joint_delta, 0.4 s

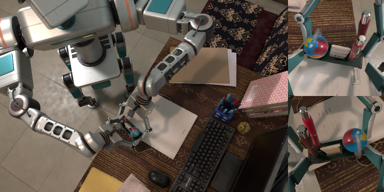R joints 120 -2 -82 50 -94 100 -99, 675 125 74, -28 50 -82, 87 49 0, 132. L joints -47 130 82 112 -102 69 -17, 658 153 79, 25 -43 -87, -87 -50 0, 144. Torso joints 99. Camera 990 211 1169, -39 3 -92, 26 96 -8

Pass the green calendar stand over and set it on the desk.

R496514502510499493512487 L561443503531521544503500
